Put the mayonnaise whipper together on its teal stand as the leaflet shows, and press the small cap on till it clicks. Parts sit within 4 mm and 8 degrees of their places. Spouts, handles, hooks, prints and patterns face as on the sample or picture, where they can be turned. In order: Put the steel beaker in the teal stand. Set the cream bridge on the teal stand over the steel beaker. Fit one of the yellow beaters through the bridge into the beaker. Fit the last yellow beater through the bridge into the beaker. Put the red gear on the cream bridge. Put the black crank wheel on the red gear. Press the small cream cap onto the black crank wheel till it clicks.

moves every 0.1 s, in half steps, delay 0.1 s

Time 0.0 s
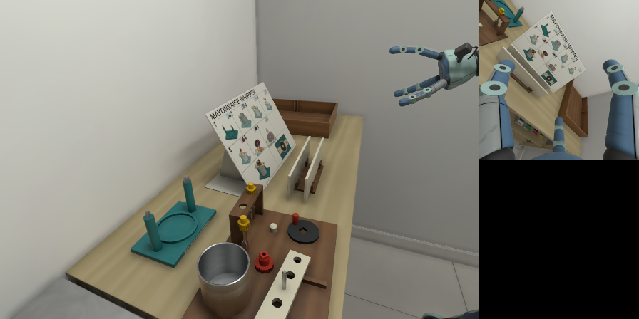C530 R601548424411530535522462590142t500418647i571541647m429541647e645467342

hold
B501502500
B505507500
B509515500
B514522500
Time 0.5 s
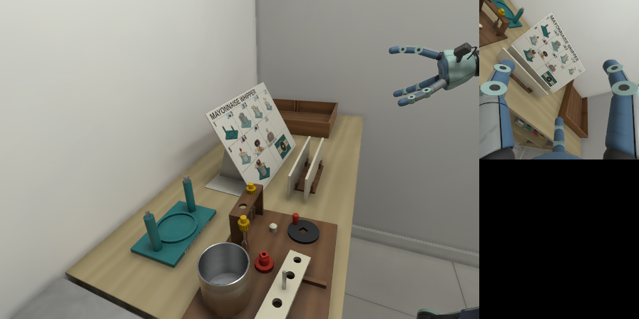C530 R600547424411530535522462590142t500418647i571541647m429541647e644467342

B518528500
B520531501
B520533501
B521534500
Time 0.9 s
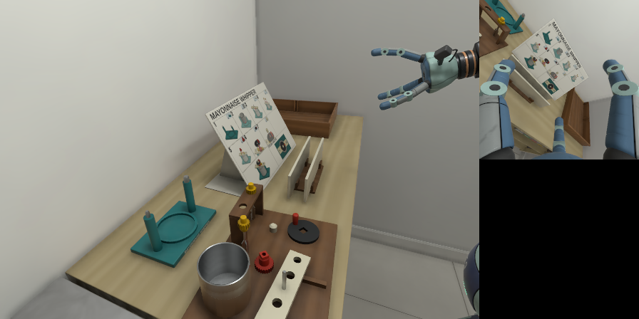C530 R586548419411530535522462590142t500418647i571541647m429541647e631467337

B520531500
B518527500
B514523501
B510517501
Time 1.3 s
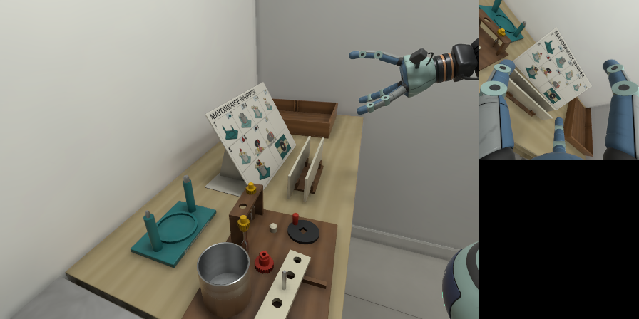C530 R571548413411531535522462590142t500418647i571541647m429541647e616467331

B506510500
hold
hold
hold
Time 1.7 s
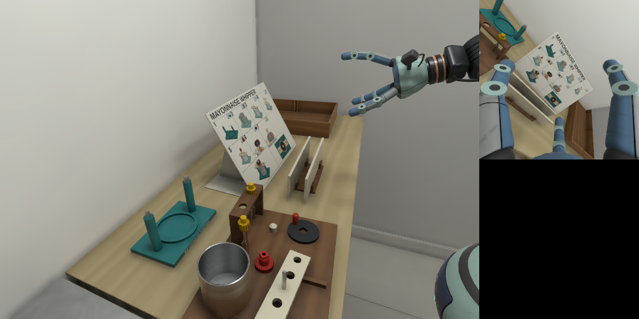C530 R567548411411530535522462590142t500418647i571541647m429541647e611467329

hold
hold
hold
hold
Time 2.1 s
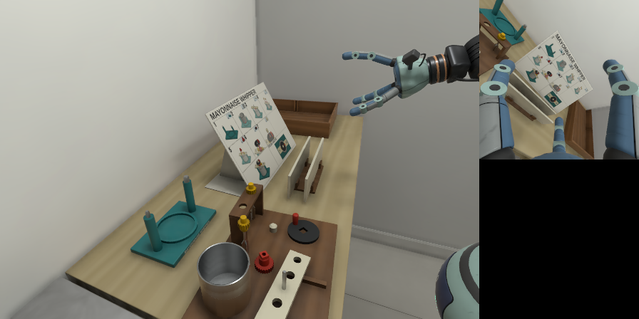C530 R567548411411530535522462590142t500418647i571541647m429541647e611467329

R507512508500500491500
R512526517498498481500
R508544524499492471500
R496556522501482461500
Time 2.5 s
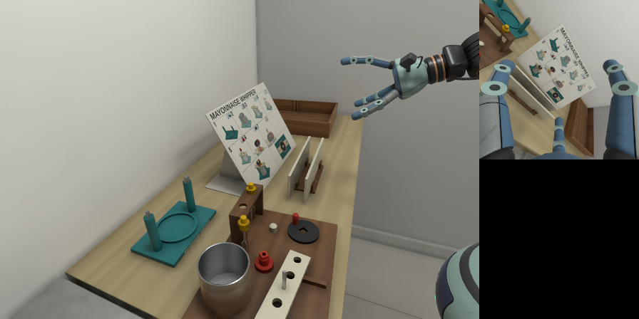C530 R569552414414539533517461590142t500418647i571541647m429541647e611467330

R459562507505468453500
R422564487507456452500
R394558467513448455500
R385546453517446464500
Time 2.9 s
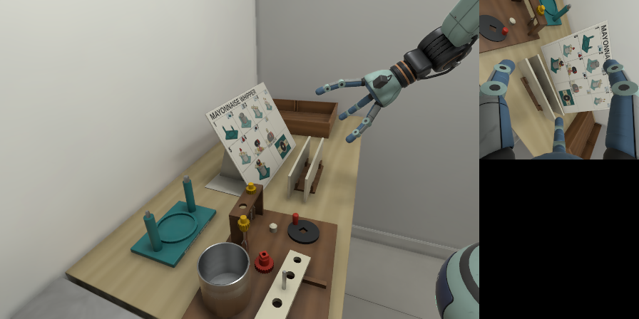C530 R557566413425565514479457588142t500418647i571541647m429541647e611467338

R378536439521444470500
R375528427523444475500
R380518418523446484500
R384512409523448489500
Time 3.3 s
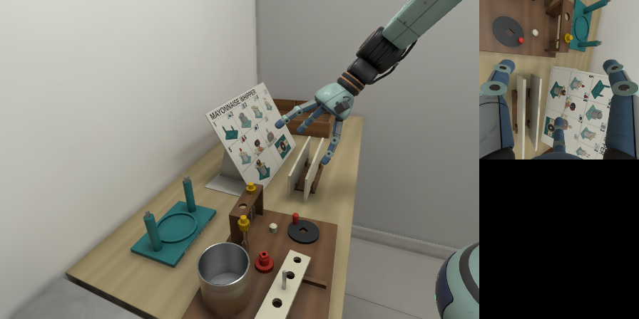C530 R531574399439579498437453562142t500418647i571541647m429541647e606469342

R390508401523450493500
R396502392523452498500
R406498386521456501500
R412496378520456505500
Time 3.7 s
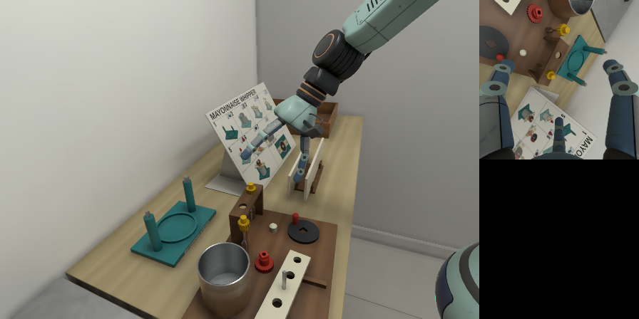C530 R508576377445583491418449526142t500418647i571541647m429541647e600470342

R424496372517456506500
R431496367516458508500
R445500369515462510500
R460508374514464509500
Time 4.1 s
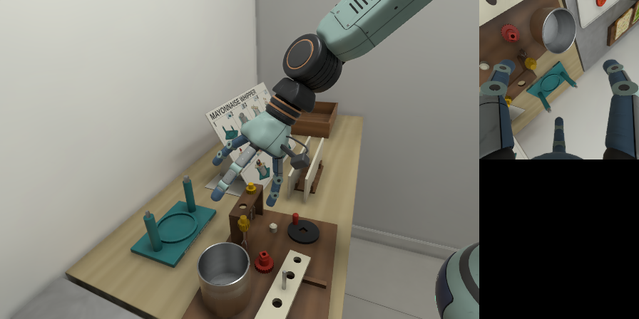C530 R492575349445582486418444493142t500418647i571541647m429541647e594471339

R477522400508472506500
R488532432504482506500
R496532467500490504500
R499528488
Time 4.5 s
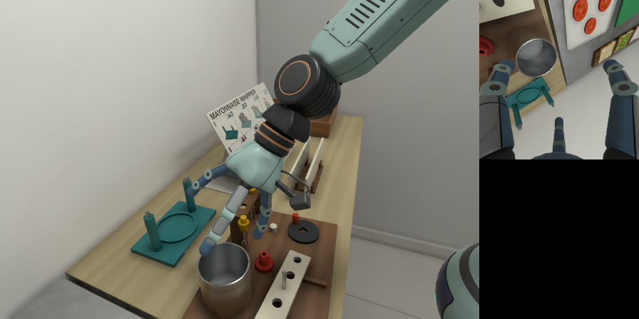C530 R487580330444581482424441474142t500418647i571541647m429541647e589472336

R500520500
R500512500
R500506500
R500504500
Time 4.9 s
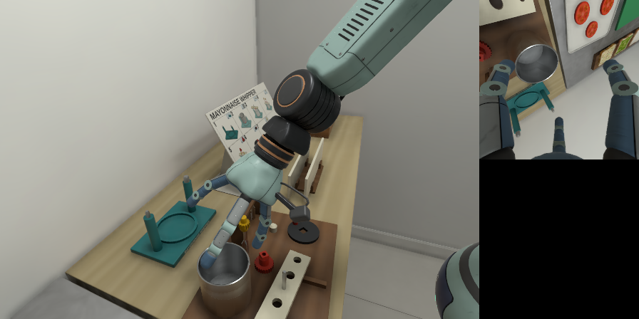C530 R487584329444580481424441474142t500418647i571541647m429541647e586473337

R502502501
hold
hold
hold
R504506506
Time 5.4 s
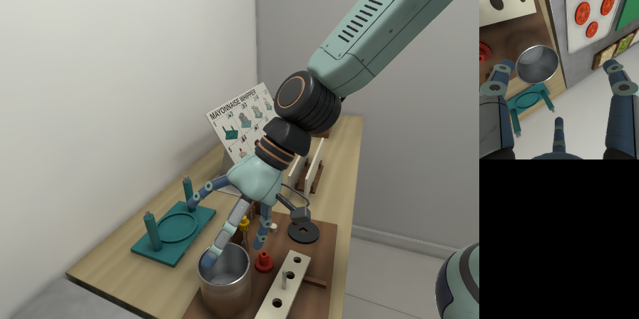C530 R487584330444580481424441474142t500418647i571541647m429541647e586473337

R507518512501500498500t500505500i496498500m504498500
R506538510
R501556503t500504500i496498500m504498500
R499568502t500503500i497498500m503498500
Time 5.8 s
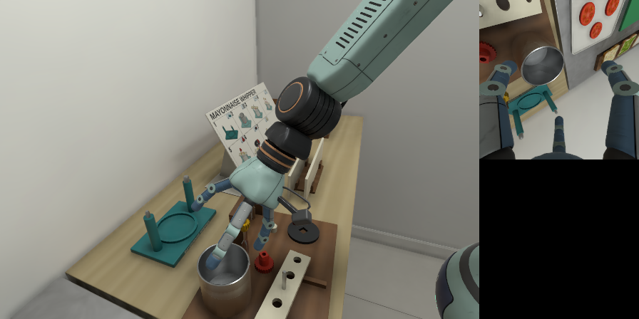C530 R489588331444581481423441474140t500422647i567539647m433539647e583474337

R499570502t500503500i496498500m504498500
R499566502t500503500
R500558500t500503500i497498500m503498500
R500544500t500503500i497498500m503498500
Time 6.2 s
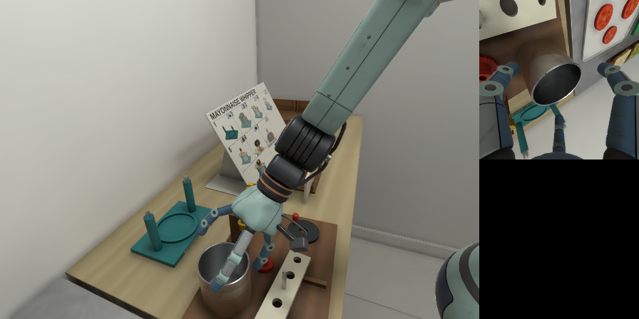C530 R489603331445581481423442474130t500426647i563537647m437537647e573480339

R500528500501500503500t500503500i497498500m503498500
R500514500t500503500i497498500m503498500
Rt500503500
Rt500501500i497498500m503498500
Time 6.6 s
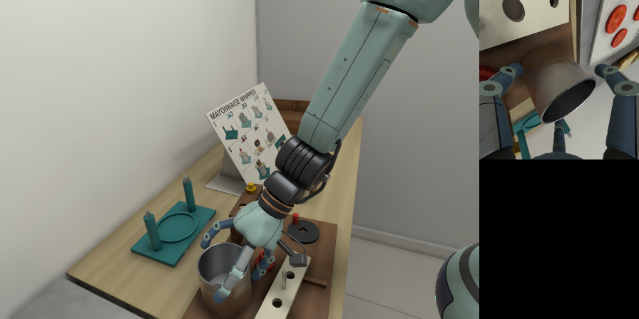C530 R489610331444581481424441474122t500430647i559534647m441534647e567484340

Rt500506501i490494501m510494501
Rt500503500i497498500m503498500
Rt500503499i497499499m503499499
Rt500502499i503502499m502499499
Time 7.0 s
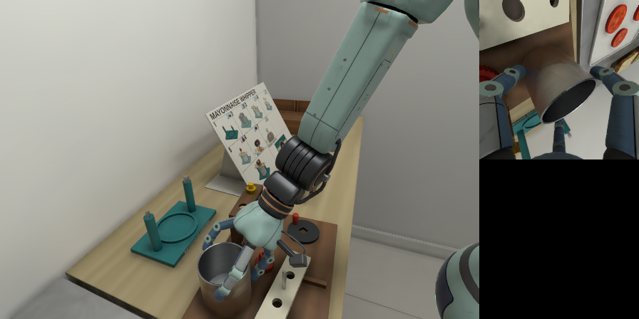C530 R489610331444581481424441474109t500435648i553531648m447530648e567484340

Rt500503499
Rt500504500m504498500
Rt500505500m500499500
Rt500504501i494497501m505497501
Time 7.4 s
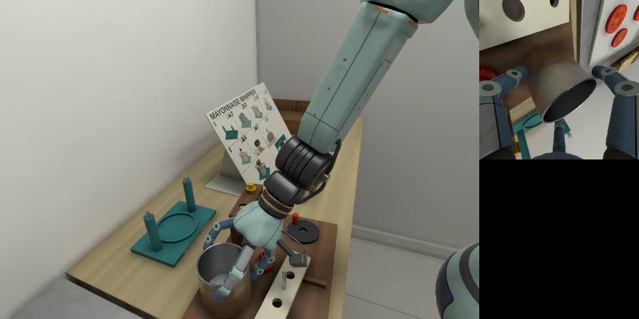C530 R489610331444581481424441474107t500438646i556532647m449530647e567484340

Rt500510501i484491501m514491500
Rt500517500i475485499m524486498
Rt500518499i475485498m525486496
hold
Rm525488497
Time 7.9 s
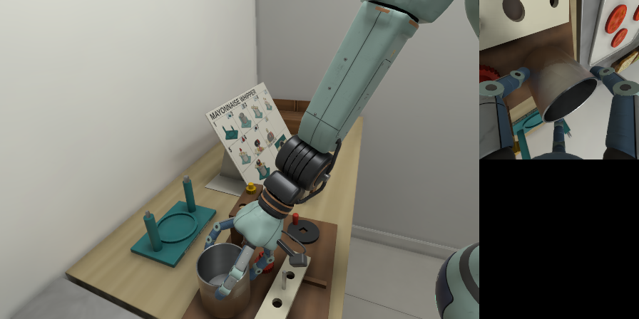C530 R489610331444581481424441474101t500442647i553530647m451527647e567484340

Ri475487498
hold
R500500500
R498488499
R498474499
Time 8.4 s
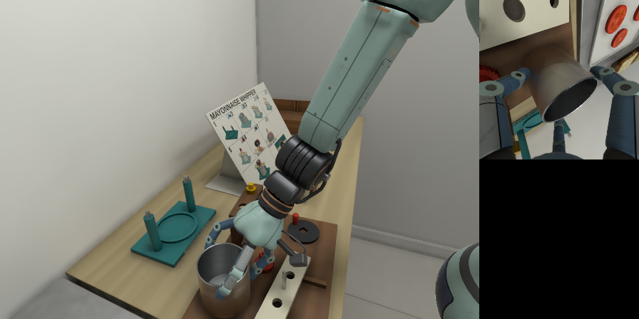C530 R489610331445581481423441474100t500443647i554530647m451527647e567484340

R499456502499500502500i474489498
R497442507496498505500t500511499i473490498m526491496
R490424517491492514500i472491498m527493496
R479414530488488521500i471492498
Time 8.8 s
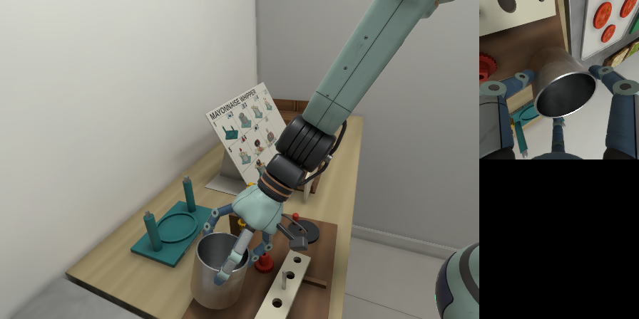C530 R488599332443579479425439474094t500449647i554528647m452524647e574480340

R465420550487482523500m527494496
R452432563487478518500i471493498m528494496
R445448573491478509500i472493498m527495496
R440456580496478500500t500508499i472494498m527496496
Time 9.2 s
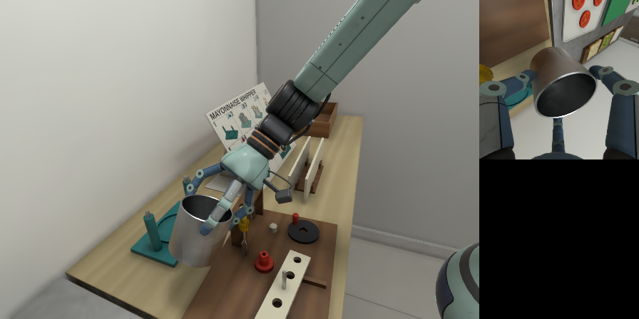C530 R479583343436568463439427471094t500449647i553528647m452525647e578478345

R440462580502482492500t500507500
R438464579510486485500m528495496
R438466579518494477500t500506500m528495496
R435470580525504472500m528496496
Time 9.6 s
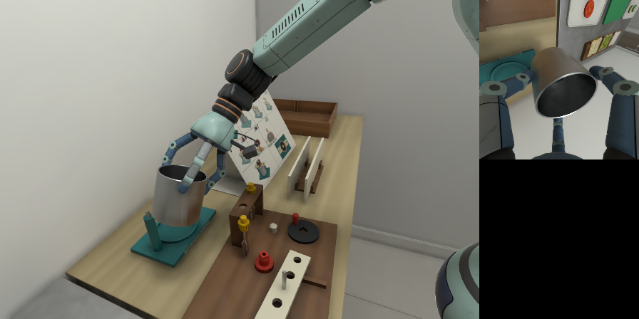C530 R466575360448574458437433461094t500449647i553529647m451525647e570486353

R435482580527512471500i472494498
R440500573526516477500t500505499
R453524555520512485500t500505500m528497496
R467548535512508493500t500504500i471494498
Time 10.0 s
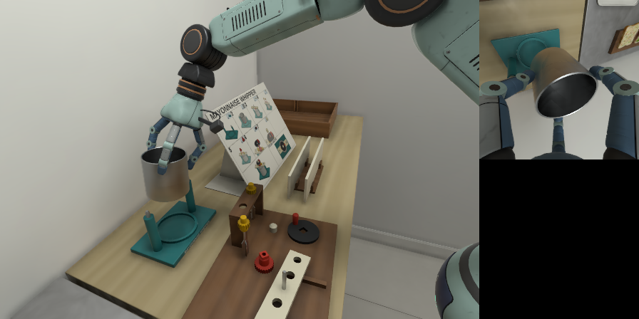C530 R453574377461589476423455456095t500450647i553529647m452526647e557497357

R482574518
R493588505i471495498
R498582499t500503500m529497496
R501570498
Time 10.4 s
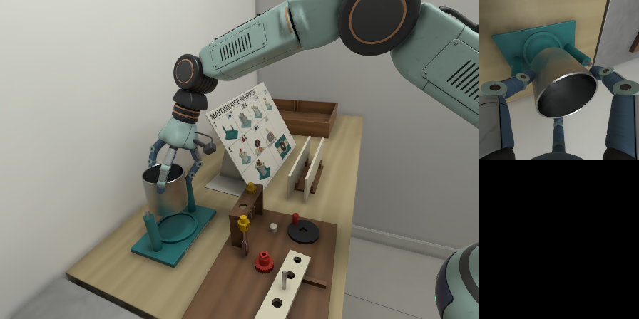C530 R450590380463591480421458456095t500450647i553530647m452526647e551507359

R500548500m529498496
R500530500i470495498
R500516500t500502500i470496498m528497496
R500508500
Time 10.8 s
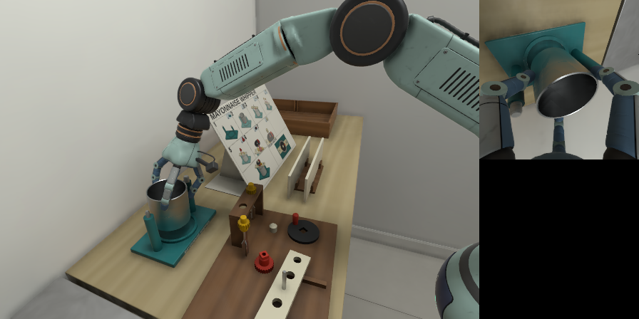C530 R450600380463591480421458456095t500450647i553530647m452527647e548510360

R500506500
Ri470495498
hold
hold
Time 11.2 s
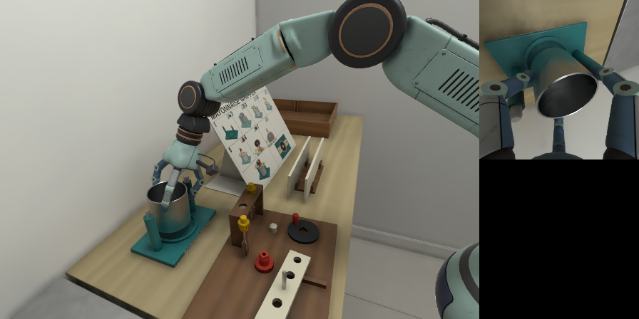C530 R450601380463591480421458456095t500450647i553531647m452527647e548511360

R503504499499500497500
R504510497500500496500
R502514496500500496500
R501512498502500496500
R500510500
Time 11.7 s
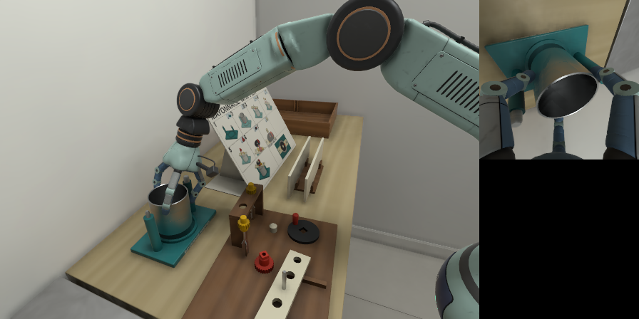C530 R451603380465592480420460456095t500450647i553531647m452527647e547512360

R500508500
R500508500
R500508500
R500510500
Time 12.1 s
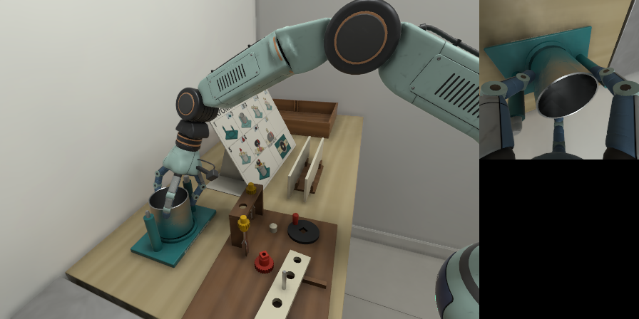C530 R451605380466592481419461456095t500450647i553531647m452527647e546513360

R500510500
R500510500m530496496
R500508500m529497496
R500506500m529496496
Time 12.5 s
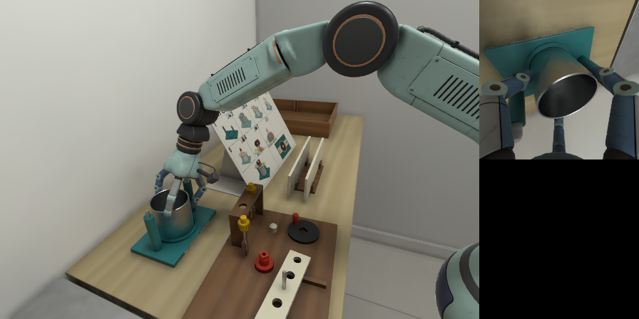C530 R451607380466592481419461456095t500450647i553531647m452527647e546514361

Rm528497497
Rm529497496
hold
Ri479492500m520493499
Rt500501500i492498501m507499500
Rt500499500i501501500m499501500
Rt500497500i502502500m497502500
Rt500495500i504503500m496503500
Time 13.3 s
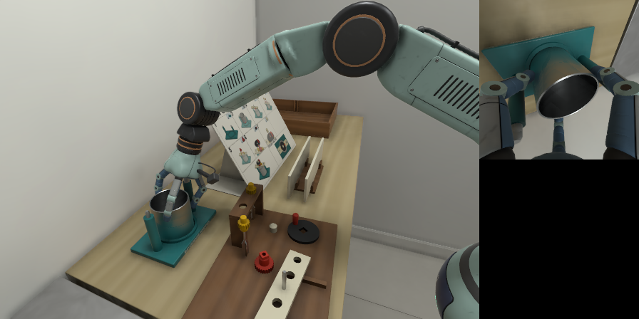C530 R451607380465592481419460456097t500449647i555531647m451528647e546514361

Rt500481500i512507500m488507500
Rt500484500i510505500m491506500
Rt500489499i503502499
Ri495497499
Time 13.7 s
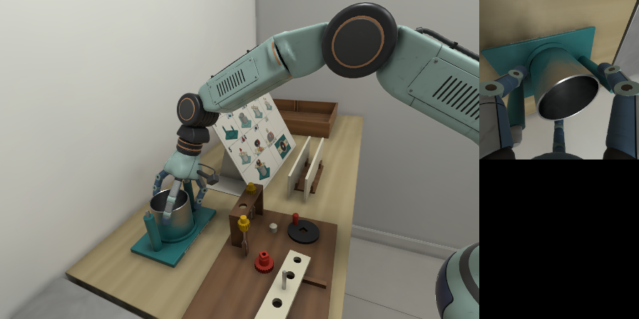C530 R451608380466592481419461456124t500433647i565538647m441534647e546515361

Ri495497500
hold
hold
hold
R500488500t500497500i503502500m497502500
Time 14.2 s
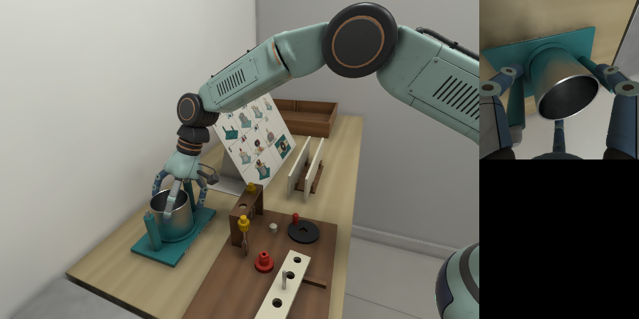C530 R451608380466592481419461456123t500431646i560535647m440535647e546515361

R501472498t500505500i495497500m504497500
R507454495500502496500t500512500i490494500m509494500
R517444488500504491500t500512500
R534438470505512480500t500508500i490494500m509495500
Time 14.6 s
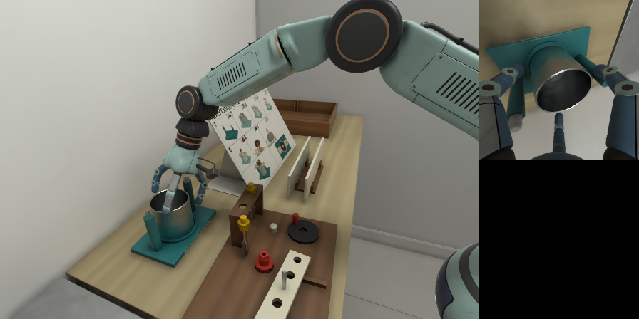C530 R451603379467592481419462456114t500435647i556532647m443532647e547512360

R555444451509520467500t500504500i490494500m510495500
R567456439516526461500t500503500i490494500m510495500
R573472435525530461500t500505500i490494500m510495500
R576482434533530469500t500508500i490494500m510494500
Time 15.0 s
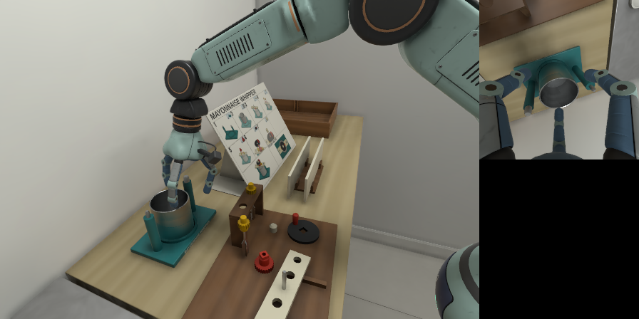C530 R462591370484598491408482466090t500444647i544525647m455526647e551501351

R577488433539528479500t500509500i490494500m510494500
R579492432541526489500t500509500i489494500m511494500
R580498430543522498500t500512500i489494500m511494500
R581502433540518508500t500512500i489494500m511493500
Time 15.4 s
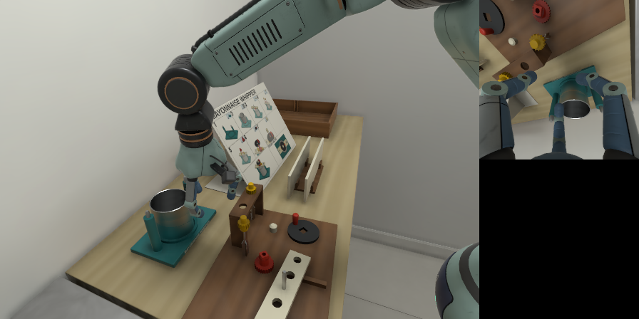C530 R480588357500598519401503485065t500454647i532518647m467519647e559490338

R581504433538514518500t500512500i489494500m511493500
R584508432533510529500t500512500i495497500m505497500
R580512434526504534500t500512500i496497499m505497499
R582520435517502535500t500502500i496498499m504498499
